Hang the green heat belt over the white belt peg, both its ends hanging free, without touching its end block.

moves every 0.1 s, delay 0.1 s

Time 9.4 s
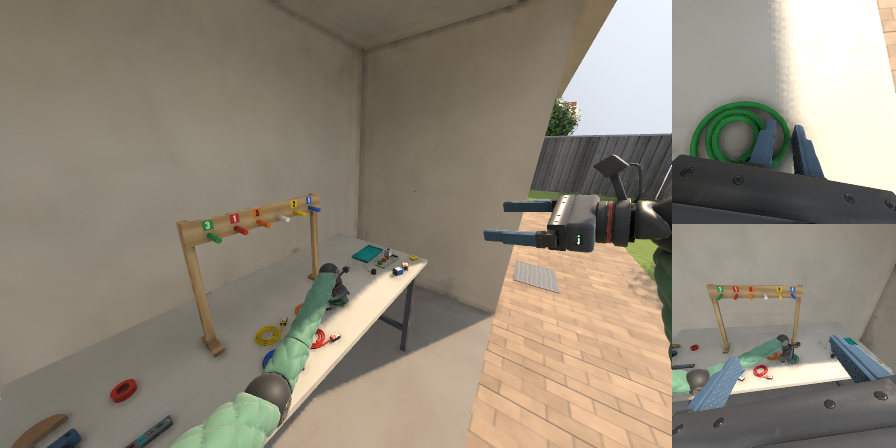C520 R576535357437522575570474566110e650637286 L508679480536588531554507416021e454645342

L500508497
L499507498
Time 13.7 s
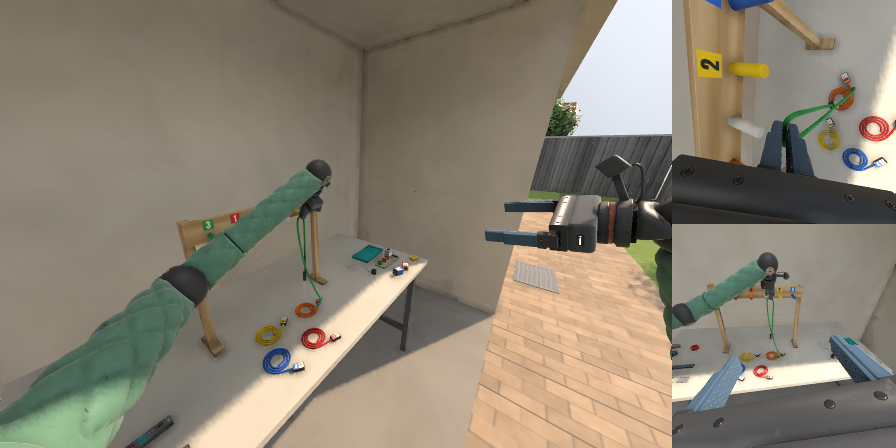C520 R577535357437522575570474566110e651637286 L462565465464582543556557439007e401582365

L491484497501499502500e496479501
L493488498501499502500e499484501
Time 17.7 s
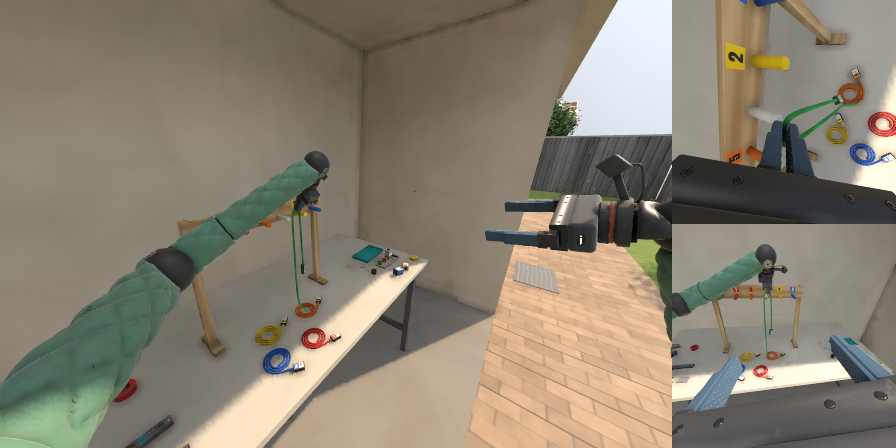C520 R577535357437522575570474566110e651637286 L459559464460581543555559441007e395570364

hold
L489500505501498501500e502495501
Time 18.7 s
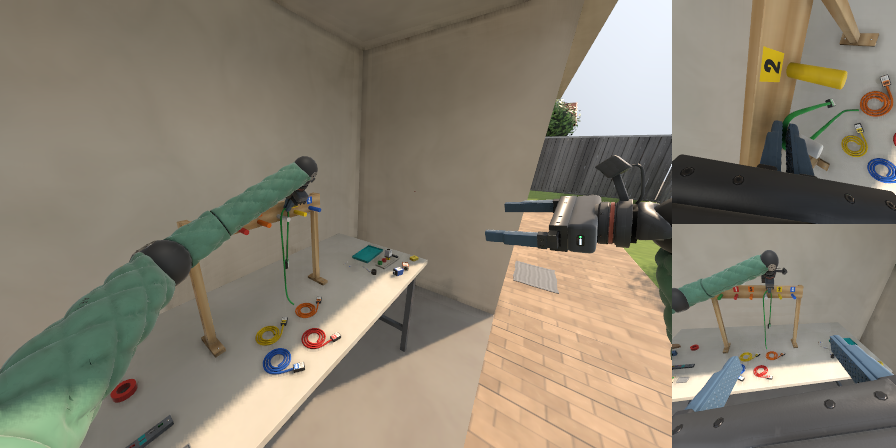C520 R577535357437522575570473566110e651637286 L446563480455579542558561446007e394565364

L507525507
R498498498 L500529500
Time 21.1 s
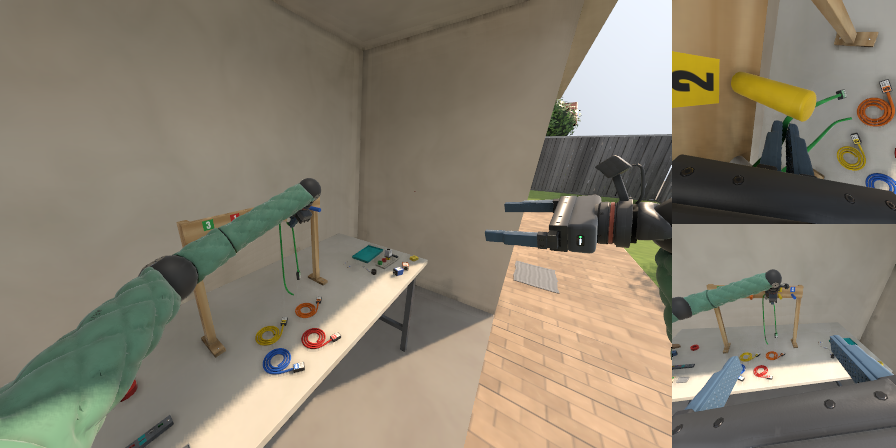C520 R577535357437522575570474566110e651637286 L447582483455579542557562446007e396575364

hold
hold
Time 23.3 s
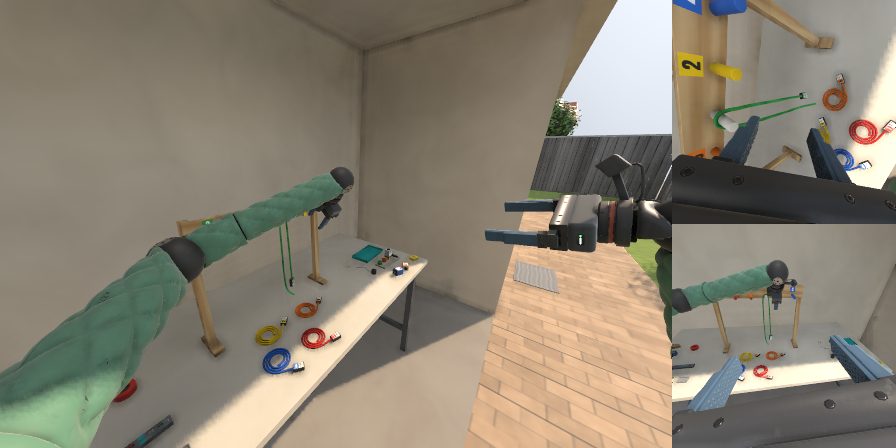C520 R577535357437522575570474566110e651637286 L476570459455579543557562446060e401563366

hold
hold
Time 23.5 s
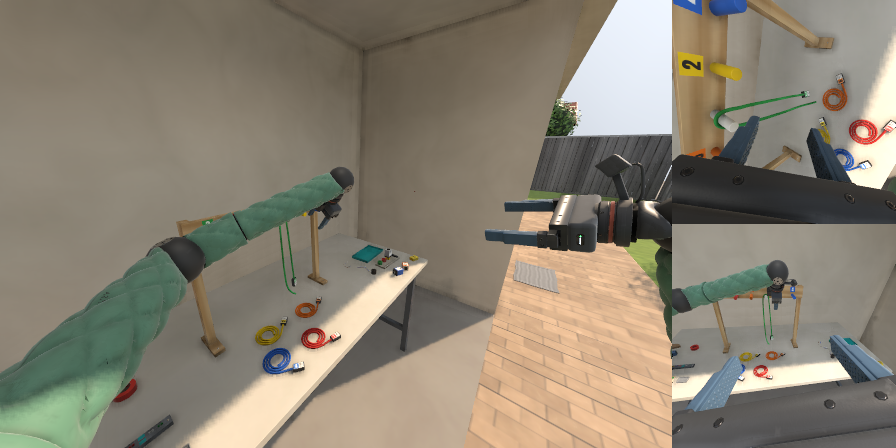C520 R577535357437522575570474566110e651637286 L476570459455579543557562446060e401563366

hold
hold
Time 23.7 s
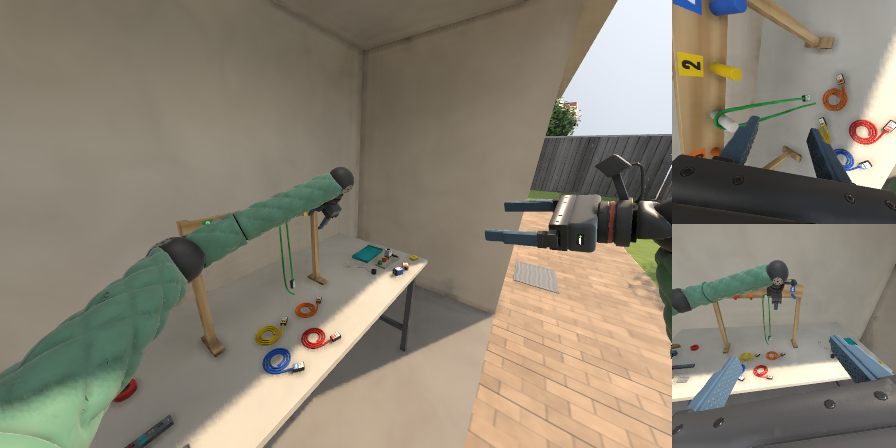C520 R577535357437522575570474566110e651637286 L476570459455579543557562446060e401563366

hold
hold
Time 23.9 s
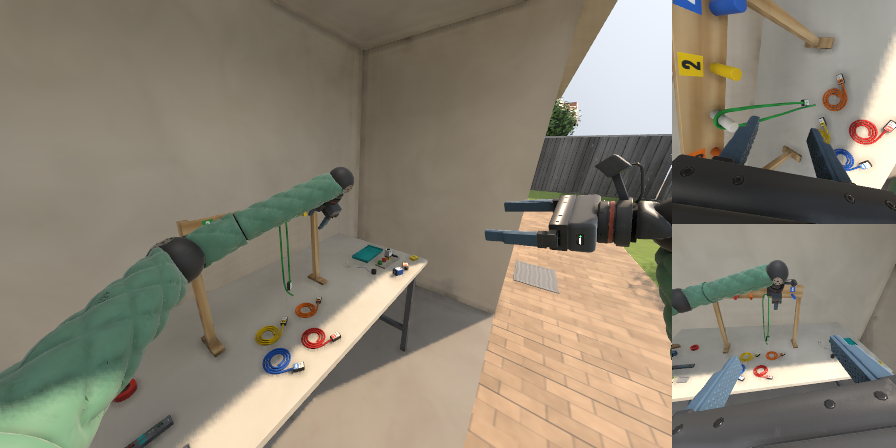C520 R577535357437522575570474566110e651637286 L476570459455579543557562446060e401563366

hold
hold
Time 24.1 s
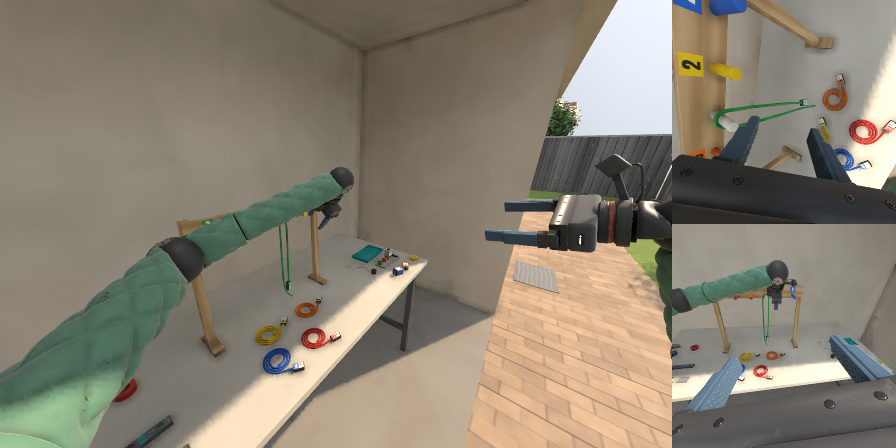C520 R577535357437522575570474566110e651637286 L476570459455579543557562446060e401563366

hold
hold
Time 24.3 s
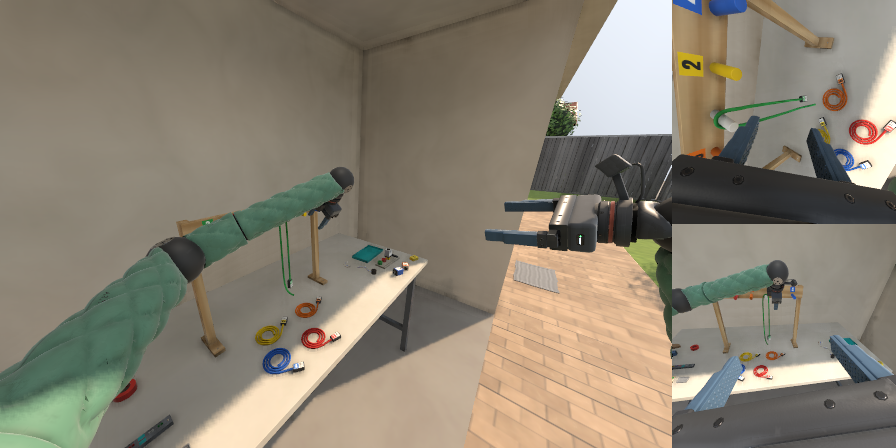C520 R577535357437522575570474566110e651637286 L476570459455579543557562446060e401563366

hold
hold
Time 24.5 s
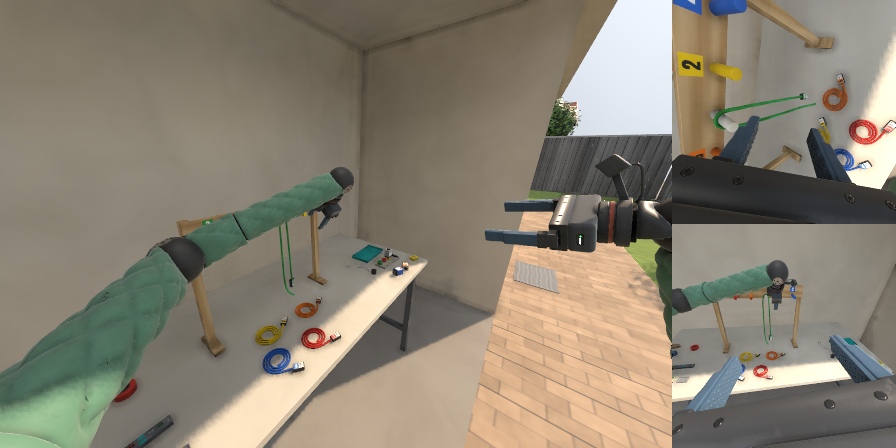C520 R577535357437522575570474566110e651637286 L476570459455579543557562446060e401563366

hold
hold
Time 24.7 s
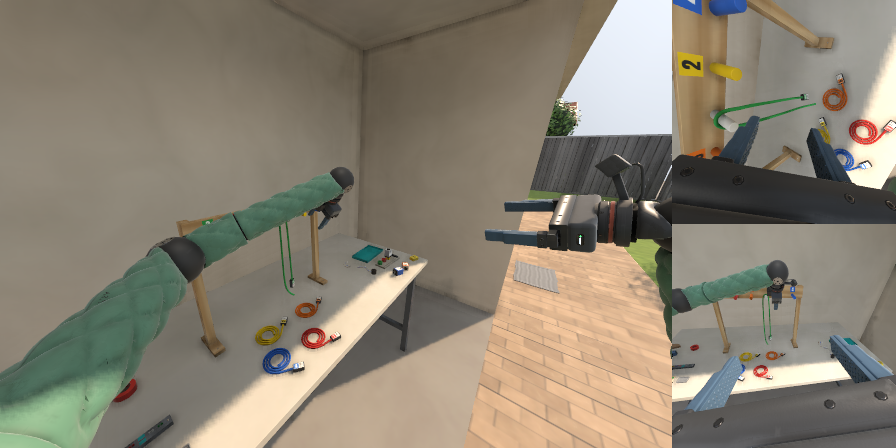C520 R577535357437522575570474566110e651637286 L476570459455579543557562446060e401563366

hold
hold
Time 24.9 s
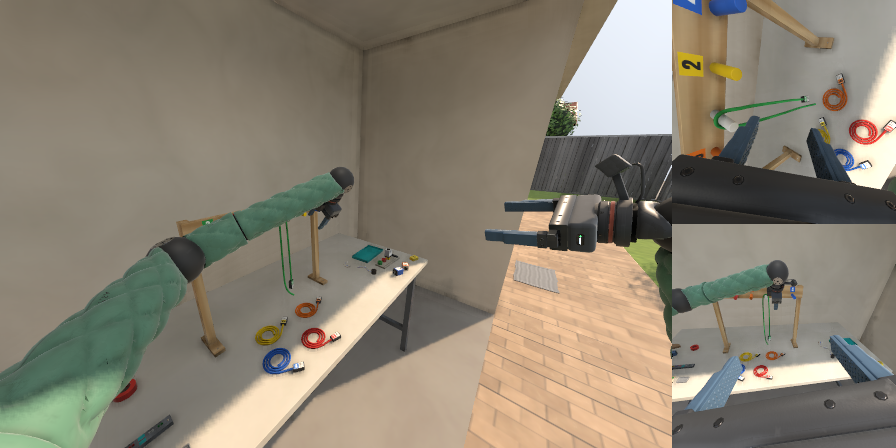C520 R577535357437522575570474566110e651637286 L476570459455579543557562446060e401563366

hold
hold
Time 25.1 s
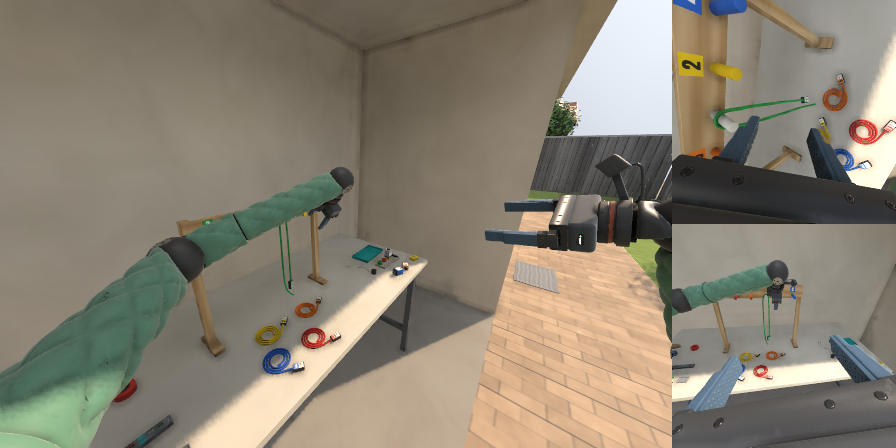C520 R577535357437522575570474566110e651637286 L476570459455579543557562446060e401563366

hold
hold
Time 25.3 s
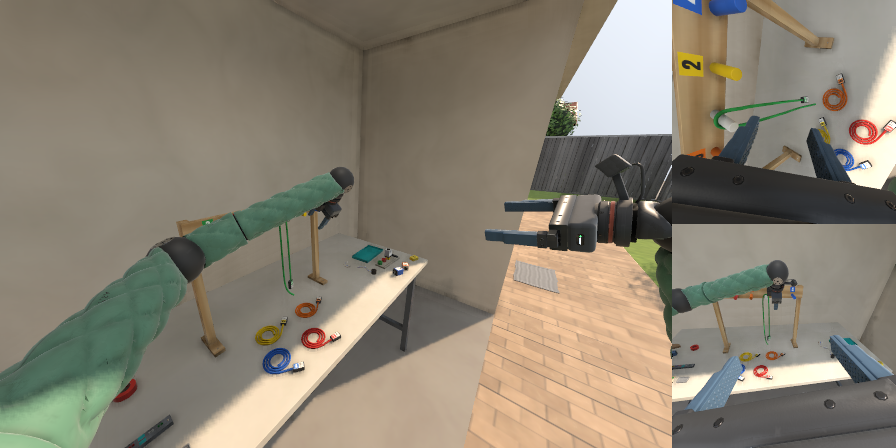C520 R577535357437522575570474566110e651637286 L476570459455579543557562446060e401563366

hold
hold
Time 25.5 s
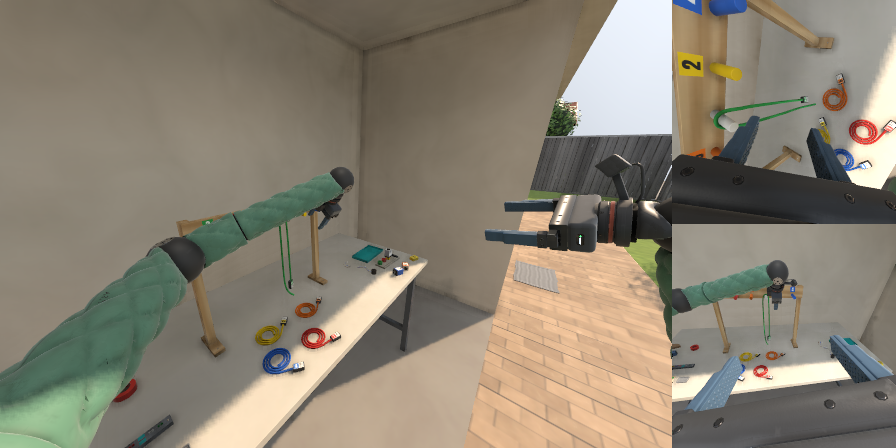C520 R577535357437522575570474566110e651637286 L476570459455579543557562446060e401563366

hold
hold
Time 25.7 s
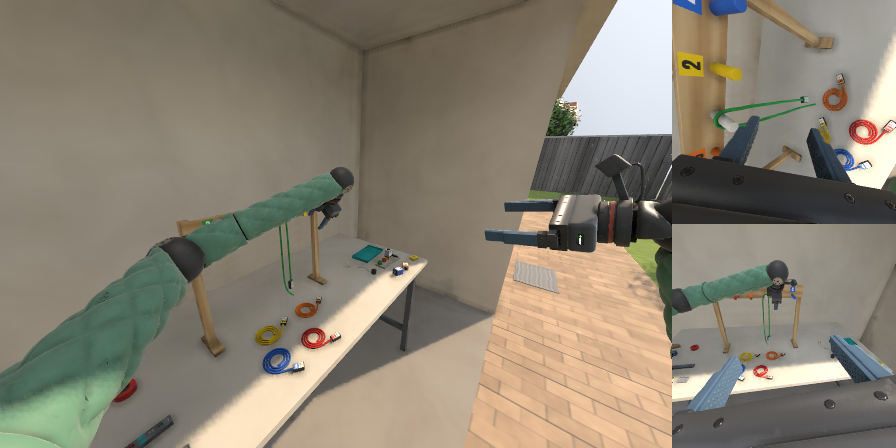C520 R577535357437522575570474566110e651637286 L476570459455579543557562446060e401563366

hold
hold
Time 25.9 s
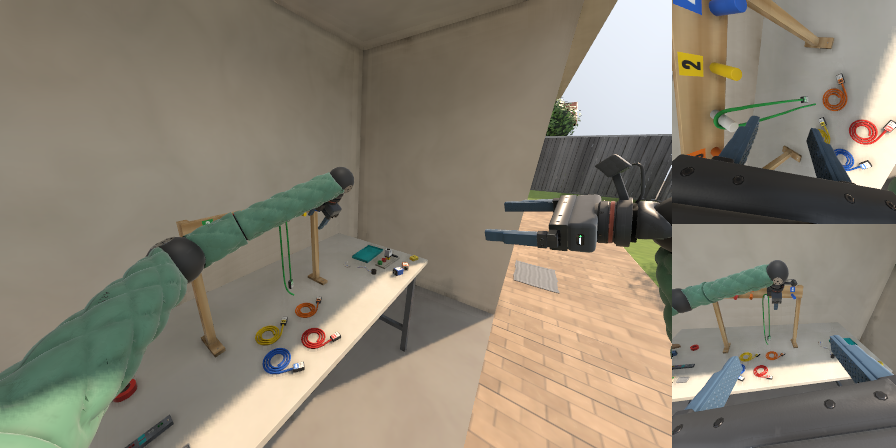C520 R577535357437522575570474566110e651637286 L476570459455579543557562446060e401563366

done
